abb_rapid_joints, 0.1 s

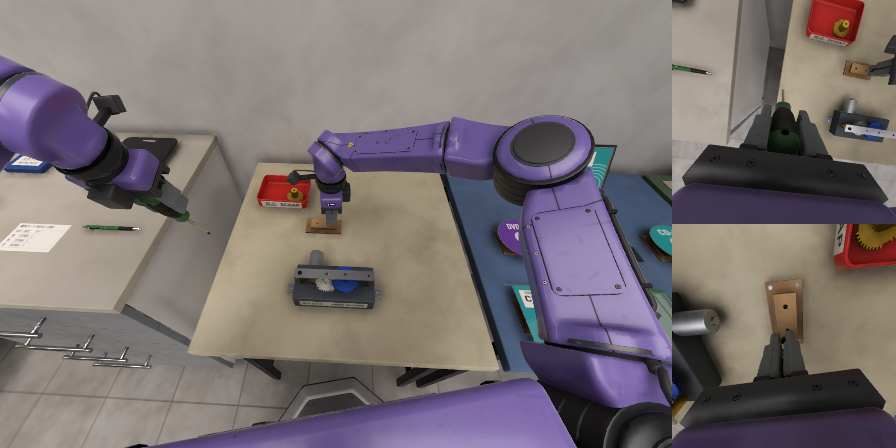R joints 111 16 56 81 94 80 -53, 553 -61 49, 1 0 -100, 99 -10 1, 8. L joints 153 60 51 119 83 94 11, 460 235 254, 30 -7 -95, -20 -98 0, 35. Torso joints 665. Base. Head -8 52. Camera 126 -10 574, 61 -9 -79, -15 -99 0
T_ROB_R: MoveAbsJ [111.4,15.5,56.3,80.6,93.7,80.2,-53.3], vmax, fine, tool0;
T_ROB_R: g_MoveTo 7.7;
T_ROB_L: MoveAbsJ [152.9,60.1,50.8,119.3,83.2,94.2,10.7], vmax, fine, tool0;
T_ROB_L: g_MoveTo 35.4;
Set_torso [665.2];
Set_base [0.0,0.0,0.0];
Set_head [-8.4,52.0];

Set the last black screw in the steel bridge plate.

T_ROB_R: MoveAbsJ [119.5,24.0,56.5,96.0,93.0,81.4,-48.4], vmax, fine, tool0;
T_ROB_R: g_MoveTo 0.0;
T_ROB_L: MoveAbsJ [153.0,60.1,50.9,119.3,83.2,94.2,10.8], vmax, fine, tool0;
T_ROB_L: g_MoveTo 25.5;
